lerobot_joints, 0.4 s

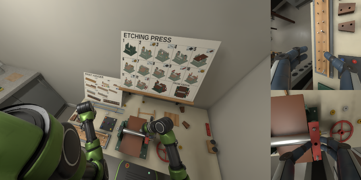R joints -31 -11 129 31 -95 131, 328 -8 1044, 1 -4 -100, 0 -100 4, 19, tips 0 -18 144, 12 18 146, -12 18 146. L joints 36 -11 124 0 -100 129, 279 449 1017, -47 28 -84, 85 -12 -51, 43, tips 0 31 145, 12 -30 146, -12 -30 146. Torso joints 774. Base. Camera 107 21 1776, 62 17 -77, 26 -97 0
{"right_j1.pos": -31.4, "right_j2.pos": -10.6, "right_j3.pos": 129.0, "right_j4.pos": 31.4, "right_j5.pos": -95.0, "right_j6.pos": 130.9, "right_grip.pos": 15, "right_thumb_x.pos": 0.0, "right_thumb_y.pos": -18.1, "right_thumb_z.pos": 144.2, "right_index_x.pos": 11.5, "right_index_y.pos": 17.7, "right_index_z.pos": 146.1, "right_middle_x.pos": -11.5, "right_middle_y.pos": 18.0, "right_middle_z.pos": 146.0, "left_j1.pos": 35.7, "left_j2.pos": -10.6, "left_j3.pos": 123.9, "left_j4.pos": 0.0, "left_j5.pos": -99.6, "left_j6.pos": 129.5, "left_grip.pos": 34, "left_thumb_x.pos": 0.0, "left_thumb_y.pos": 30.6, "left_thumb_z.pos": 144.8, "left_index_x.pos": 11.5, "left_index_y.pos": -29.9, "left_index_z.pos": 146.1, "left_middle_x.pos": -11.5, "left_middle_y.pos": -29.9, "left_middle_z.pos": 146.3, "t1.pos": 774.0, "forward.pos": 0.0, "left.pos": 0.0, "turn_left.pos": 0.0}

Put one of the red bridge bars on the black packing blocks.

{"right_j1.pos": -31.3, "right_j2.pos": -10.5, "right_j3.pos": 129.6, "right_j4.pos": 31.3, "right_j5.pos": -95.5, "right_j6.pos": 131.6, "right_grip.pos": 14, "right_thumb_x.pos": 0.0, "right_thumb_y.pos": -18.3, "right_thumb_z.pos": 144.2, "right_index_x.pos": 11.5, "right_index_y.pos": 18.2, "right_index_z.pos": 146.0, "right_middle_x.pos": -11.5, "right_middle_y.pos": 18.6, "right_middle_z.pos": 146.0, "left_j1.pos": 35.7, "left_j2.pos": -10.6, "left_j3.pos": 123.9, "left_j4.pos": 0.0, "left_j5.pos": -99.6, "left_j6.pos": 129.5, "left_grip.pos": 35, "left_thumb_x.pos": 0.0, "left_thumb_y.pos": 30.2, "left_thumb_z.pos": 144.8, "left_index_x.pos": 11.5, "left_index_y.pos": -29.9, "left_index_z.pos": 146.0, "left_middle_x.pos": -11.5, "left_middle_y.pos": -30.0, "left_middle_z.pos": 146.2, "t1.pos": 774.0, "forward.pos": 0.0, "left.pos": 0.1, "turn_left.pos": 0.0}
